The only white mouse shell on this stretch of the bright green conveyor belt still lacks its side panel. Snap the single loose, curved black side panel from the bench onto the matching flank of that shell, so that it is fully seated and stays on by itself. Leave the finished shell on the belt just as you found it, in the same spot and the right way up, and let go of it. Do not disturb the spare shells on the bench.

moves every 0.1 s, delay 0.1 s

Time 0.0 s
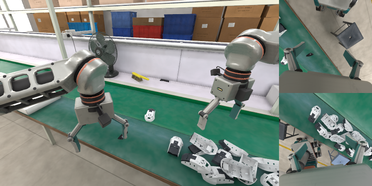C530 R572584339500600500594500534144e639509289 L468594325500600500406500465144e396543284

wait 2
R499500500500501501500
R498500501500503502500
R496501501499505504500e503504499
R494501502499507506500e504504497
R492501502499510508500e505506496
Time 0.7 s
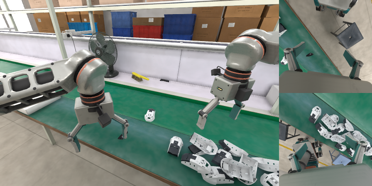C530 R572584339498600500595502532144e640510289 L468594325500600500406500465144e396543284

R490500503499512510500e507509495
R488500503498515512500e509512495
R486500505497517514500e509513495
R483499506496519516500e510515495
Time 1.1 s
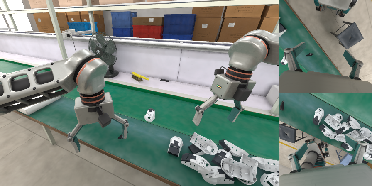C530 R569584340488599499597512519144e642512287 L468594325500600500406500465144e396543284

R481497508495521517500e510517496
R479495510494523519500e511519495
R477492512492525521500e511522496
R475490514491527524500e512526495
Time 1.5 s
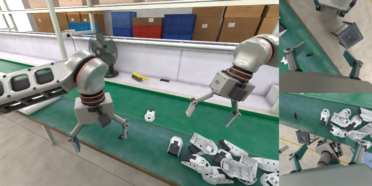C530 R563584342471596499596529498144e645517286 L468594325500600500406500465144e396543284

R473487517488529525500e512527496
R473484519486530527500e511528496
R473480522483531528500e510530498
R473477526481532530500e509532499
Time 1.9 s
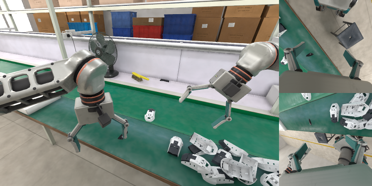C530 R554580348443582503575553460144e648526285 L468594325500600500406500465144e395543284

R474474530478532532500e506534503
R476471534475532534500e505533503
R478469537471531535500e503535506
R480468541468531536500e501536508
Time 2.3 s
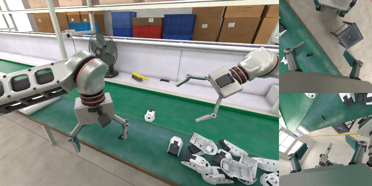C530 R545572357420559511532558425144e651537285 L468594325500600500406500465144e395544284

R483468544465529537500e498534512
R486470547463528538500e495534513
R489473550460526539500e493532515 Le500503501
R492476553458524540500e491532517
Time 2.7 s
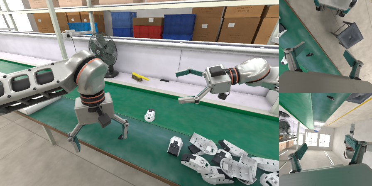C530 R539561372407528524483525405144e651549289 L468594325500600500406500465144e395544284

R493478555455523541500e488531520
R492485558452521543500e484528525
R492494557452518541500
R491501557451516540500
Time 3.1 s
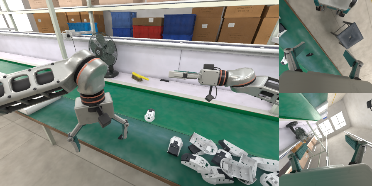C530 R536554389409502542461462416144e647559295 L468594325500600500406500465144e395544284

R489506554451515539500
R486513551451514539500
R482520548451513537500
R478527544451512536500
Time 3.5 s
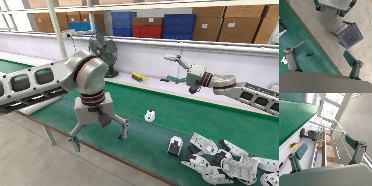C530 R533555408420491560481410460144e640566305 L468594325500600500406500465144e396544284

R475531540451512534500
R471535534452512532500e469502530
R469538528454513529500e467498530
R467540522455514526500e467494529
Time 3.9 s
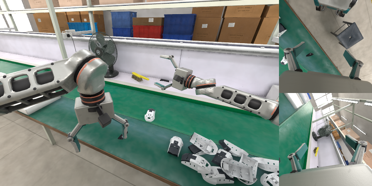C530 R526563421431497572515402510144e629570315 L468594325500600500406500465144e396544284

R467541516457514524500e466492528
R468541511459515522500e466488527
R469539507462516519500e466485525
R473537502464517516500e466482524
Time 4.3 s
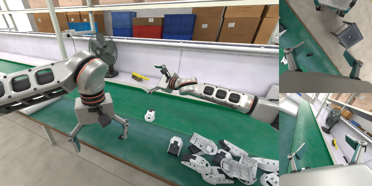C530 R514578429441518579551433554144e618568325 L468595325500600500406500465144e396544284

R478535499466518514500e468480521
R486535496467520513500e471479518
R494535494468521511500e474478515
R502534492470523510500e478478512
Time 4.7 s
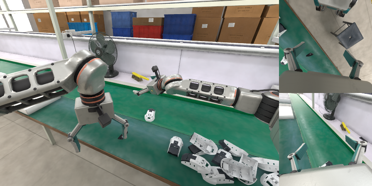C530 R506590429452540578573469561144e608562332 L468594325500600500406500465144e396544284

R508532491472523508500e480479510
R511529489475524507500e482479508
R514525489477524505500e483480507
R514522487480523504500e484480506
